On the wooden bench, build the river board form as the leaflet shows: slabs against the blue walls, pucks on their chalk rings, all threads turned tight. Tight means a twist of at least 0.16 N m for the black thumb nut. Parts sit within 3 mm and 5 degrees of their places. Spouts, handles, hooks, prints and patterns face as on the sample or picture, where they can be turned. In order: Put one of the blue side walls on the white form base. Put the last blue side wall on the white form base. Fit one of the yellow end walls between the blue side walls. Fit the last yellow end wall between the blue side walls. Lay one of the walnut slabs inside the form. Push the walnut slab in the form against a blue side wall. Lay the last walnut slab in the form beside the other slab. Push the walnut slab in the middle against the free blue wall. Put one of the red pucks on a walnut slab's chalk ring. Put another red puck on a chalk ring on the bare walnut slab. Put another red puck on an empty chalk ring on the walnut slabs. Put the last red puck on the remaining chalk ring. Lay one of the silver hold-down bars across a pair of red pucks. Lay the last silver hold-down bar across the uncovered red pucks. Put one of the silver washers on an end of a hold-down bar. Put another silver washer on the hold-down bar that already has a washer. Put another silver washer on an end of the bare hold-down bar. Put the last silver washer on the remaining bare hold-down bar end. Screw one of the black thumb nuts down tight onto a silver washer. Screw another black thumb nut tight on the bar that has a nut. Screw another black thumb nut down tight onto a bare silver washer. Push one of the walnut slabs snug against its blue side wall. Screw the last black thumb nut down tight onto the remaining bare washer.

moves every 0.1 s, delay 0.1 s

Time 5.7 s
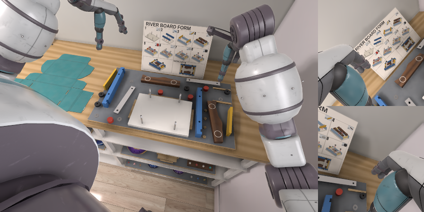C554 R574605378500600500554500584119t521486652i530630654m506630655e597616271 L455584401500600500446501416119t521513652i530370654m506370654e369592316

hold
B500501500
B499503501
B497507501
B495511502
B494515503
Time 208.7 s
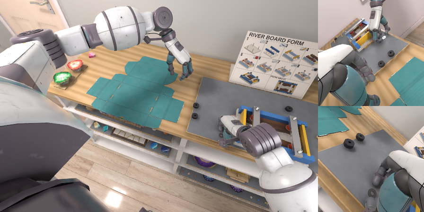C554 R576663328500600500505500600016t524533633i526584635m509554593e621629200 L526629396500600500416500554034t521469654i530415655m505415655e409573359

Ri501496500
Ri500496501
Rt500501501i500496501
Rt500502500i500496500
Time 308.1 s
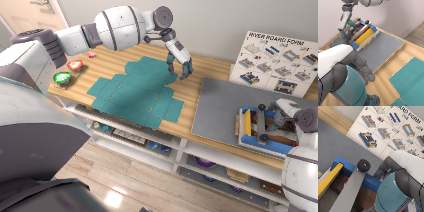C554 R632651344504600509530490595049t521511653i521605654m509555593e595645214 L526629396500600500416500554034t521469654i530415655m505415655e409572359

Rt500502500i500497500
Rt500512499i501486500m500499497
Rt502525497i503473497m500499496
Rt502536494i504464494m500499496
Rm500500496
Rt502536493i505462493m500500496
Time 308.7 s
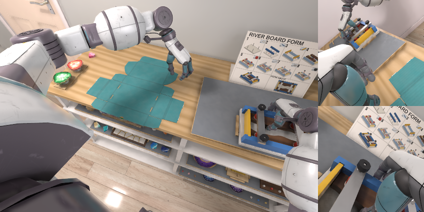C554 R632651344504600509530490595042t522515653i521602654m509554589e595645214 L526629396500600500416500554034t521469654i530415655m505415655e409572359

Rt502536493m500500496
Rm500500496
Rm500500496
Rm500500496
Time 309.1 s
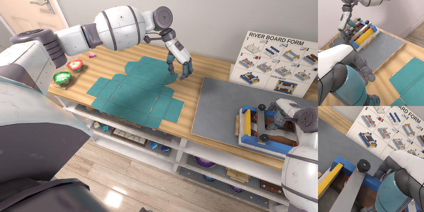C554 R632651344504600509530490595042t522516653i522602655m509554584e595645214 L526629396500600500416500554034t521469654i530415655m505415655e409572359

Rm500500497
Rm500501497
hold
Rm500502498
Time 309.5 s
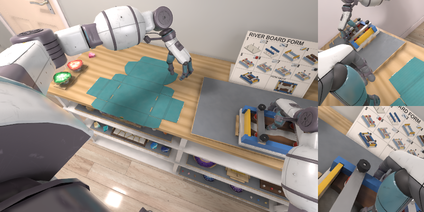C554 R632651344504600509530490595042t522516653i522602655m509555580e595645214 L526629396500600500416500554034t521469654i530415655m505415655e409572359

Rm500501499
hold
hold
Rt501536493
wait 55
Rt501536493
hold
hold
hold
hold
hold
hold
hold
hold
hold
hold
hold
hold
hold
hold
hold
hold
hold
hold
hold
hold
hold
hold
hold
hold
hold
hold
hold
hold
hold
hold
hold
hold
hold
hold
Ri505462492
hold
hold
hold
hold
hold
hold
hold
hold
hold
hold
hold
hold
hold
hold
hold
Lt500505501i499492501m501506496
Lt500519502i497477502m501521481
Lt500532501i494464500m502527461
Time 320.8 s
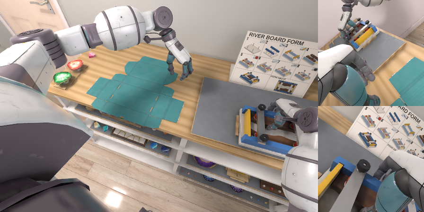C554 R632651344504600509531490595043t522516653i522602655m509556578e595645214 L526629396500600500416500554037t521472654i529411656m506419652e409572359

Lt500534498i493466496m502523452
Lt500527496i495478495m502509461
Lm501502482
Li499497499m501501493
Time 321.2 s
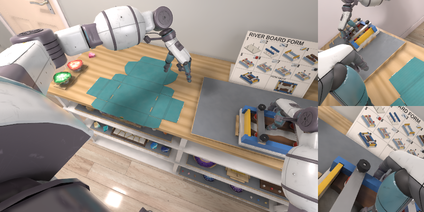C554 R632651344504600509531490595043t522516653i522602655m509556578e595645214 L526629396500600500416500554081t521510653i522372653m508446599e409572359

Lm500500496
hold
hold
R500500499500499500500t500525496i503473496 L506500497t500493502i500508502
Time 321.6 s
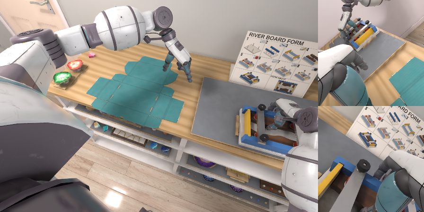C554 R632651344504600509531490595043t522516653i522602655m509556578e595645214 L526629396500600500416500554085t521513652i521371653m508445593e409572359

R500499499500498500500t500507500i501492500 L512500493t500489502i500512502
Rt500499500i500501500 L523500488t500487501i500514501
R500500499500500500500 L530499484t500488500i500511500
R499500499500500500500t499500500 L537499480500499500500t500491500i500510500
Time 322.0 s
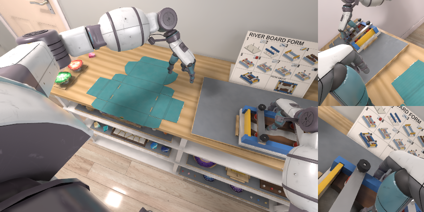C554 R632651344504600509529490595046t522514653i522604655m509556578e596644214 L532629393500600500416500554066t521501654i522385655m508445593e412574360

R500499500t499499500i500499500 L540500479t500491500i500510500e525505507
R500494500t500497500i501502500 L541500478t500490500i500511500
R500487500500499500500t500492500i500506500m500499505 L542499479t500490500i500511500
R500477499i500507500m500499507 L541500478t500490500i500511500
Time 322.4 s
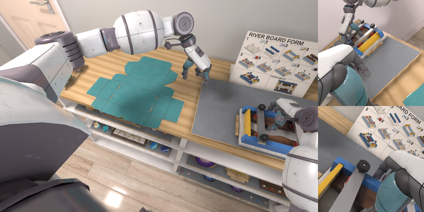C554 R632650344504600509529490595049t522512653i522606655m509556578e596644214 L548629385500600500415500553047t521489653i522398655m508445593e422576363

R502472499i499504500m500500507 L541500478t500491500i500511500
R508469498499498500500t500499500i500499500m500500508 L541500478500499499500t500491500i501511500e531505504
R517470495498494501500m500500507 L541500479t500491500i500505500e532503504
R531475490496490501500i500498500m500499506 L541500479t500490500i501505500
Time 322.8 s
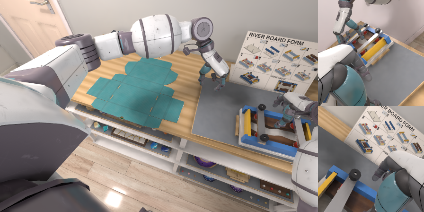C554 R634638343504600508527491596056t522506653i522610655m509555588e600642218 L565629377500600500415500552029t521478654i522411655m508446593e435579365

R541481487495487502500e536477504 L541501478t500500499
R542486487495487502500 L542500478501499500500t500496499i501509499m500500498
R536490489496489501500 L542499479t500498500i500501500m500500499
R526495491496492500500 L541499479t500496500m500500501
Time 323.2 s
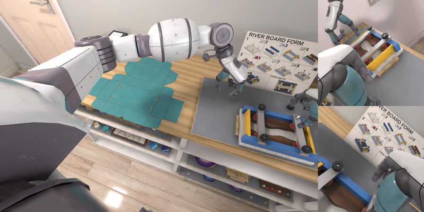C554 R648631339501600502511498599055t522506653i522609655m509554593e613633219 L582629368500600501414500552021t521473653i523418654m508446592e449581366

R518497494498494500500 L540500478t500501500i499498500m500500501e536502499
R509499497499497501500 L540500478500499499500t500495499i500506499m500500499e537501498
L541500479t500499500i500499500m500501500e537501496
L541499479t500498500i500501500m500501500e538501494
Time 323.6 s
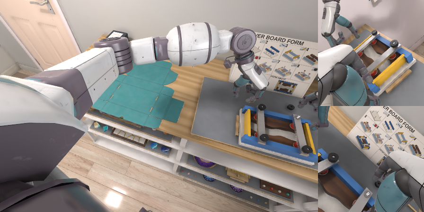C554 R655630336500600500504500600055t522506653i521609655m509554593e620628219 L598629359500600500414500551017t521469653i523419654m508446592e465582366

R500500500 L539500480i500496501m500500501e536500494
L534502482
L528502485
L522503488500499499500
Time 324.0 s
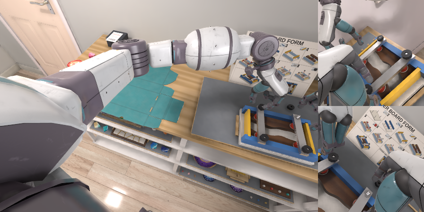C554 R655630336500600499504501600055t522506653i521609655m509554593e620628219 L613629352500600500414500551018t521469653i523415655m509446593e479582363

L515506492
L508509495
L504508498
hold
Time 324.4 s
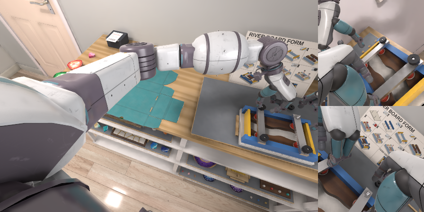C554 R655630336501600500504500600055t522506653i521609655m509554593e620628219 L619632349501600500413500550018t521469653i523415655m509446593e486584361

L500502500500500500500
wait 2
L500508500500498500500
L500517500500496500500
L500527500
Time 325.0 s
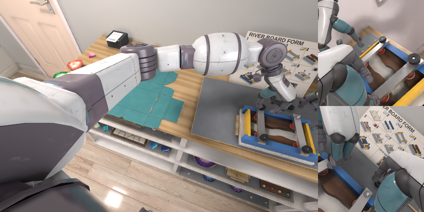C554 R655630336501600500504500600055t522506653i521609655m509554593e620628219 L619633349501600500413500549018t521469653i523415655m509446593e486584361

L500529501
L500525501
L500519500e500505497
L500509500
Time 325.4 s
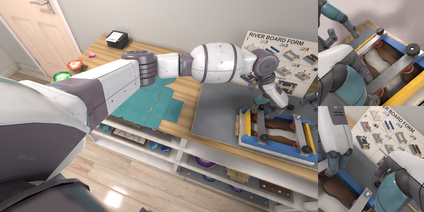C554 R655630336501600500504500600055t522506653i521609655m509554593e620628219 L619644349500600500412500547018t521469653i523415655m509446593e486590358

hold
hold
hold
Lm500500502
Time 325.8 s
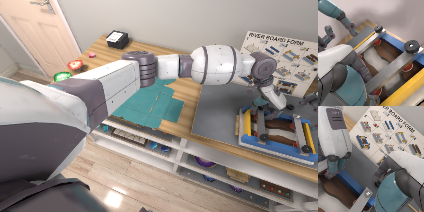C554 R655630336501600500504500600055t522506653i521609655m509554593e620628220 L620646349501600500412501547018t521469653i523415655m509446591e486590358

Lt500497501i500504500
Lt500496501i500506500
Lt500496500i500506500
Lt500500499i501506500
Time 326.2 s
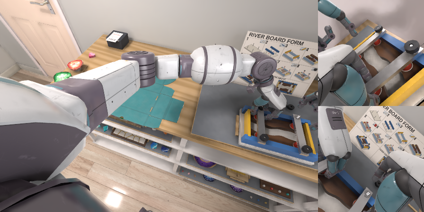C554 R655630336501600500504500600055t522506653i521609655m509554593e620628219 L620646349501600500412501547015t522467654i523418655m509446591e486590358

Lt500498499i500502499
Lt500489497i501510497m500500499
Lt502480495i503517494m500500497
Lt502474493i504523492m500500496
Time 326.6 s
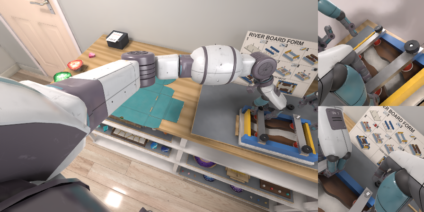C554 R655630336501600500504500600055t522506653i521609655m509554593e620628219 L620646349501600500412501547012t521466653i523422655m509446591e486590358

Lm500500496
Lm500500496
Lm500500496
Lt503477493m500500496
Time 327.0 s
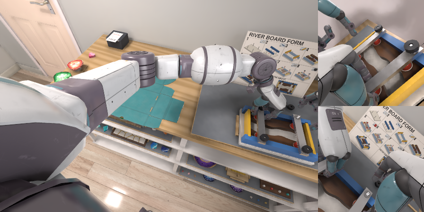C554 R655630336501600500504500600055t522506653i521609655m509554593e620628219 L620646349501600500412501547010t521464653i524422655m509445586e486590358

hold
L500502500500499501500m500500496
L500502500500496501500
L500502500500492500500
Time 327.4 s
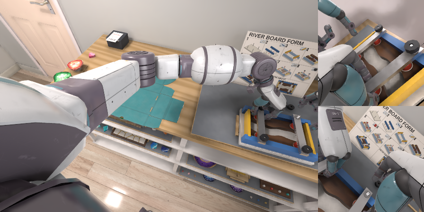C554 R655630336501600500504500600055t522506653i521609655m509554593e620628219 L620646349500600500411500546010t521464653i524422655m509445581e486590358

L499502500500489500500m500499498
L499502499500486500500
L500502499500485500500
L499502499500484500500
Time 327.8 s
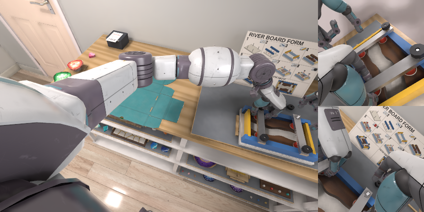C554 R655630336501600500504500600055t522506653i521609655m509554593e620628219 L619646349500600500405500531010t518464653i524422655m509444578e483590359

L499502499500485500500t508477493
L499502499500486500500
L500502499500488500500
L500501499500490500500
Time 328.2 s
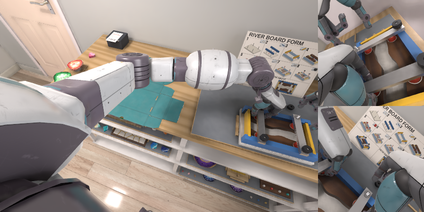C554 R655630336501600500504500600055t522506653i521609655m509554593e620628219 L619646349500600500401500512010t517464653i524422655m509444578e481592359

L499501499500492500500t510477493
L499502499501494500500
hold
hold
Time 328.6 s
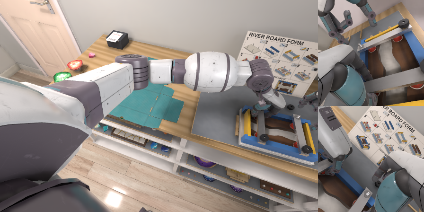C554 R655630336501600500504500600055t522506653i521609655m509554593e620628219 L619646349501600501400501502010t518464653i524422655m509444578e479593358

hold
R504502507500497500500t500501500i500498500 L500501499t508482496i502517495
R508505515500493500500t500505500i500494500 L500500500t503494499i501506499
R515508526500487500500t500508500i500491500 Lt500501500i500499500
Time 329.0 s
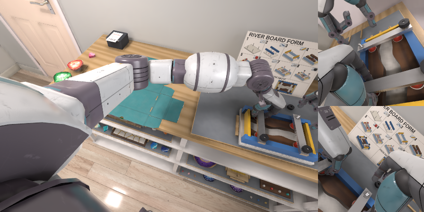C554 R656630338501600500501500600054t522507653i522608655m509554593e620628220 L619646349501600501400501502011t518464653i524422655m509444578e480593358

R521512535500483500500t500510500i500490500
R524515541500481500500t499511500i500495500
R524518542500480500500t499503500i500495500 L500500500500499500500t501501500i500500499
R523522540501481499500t500502500i500496500 L500495500t501503500i500498500
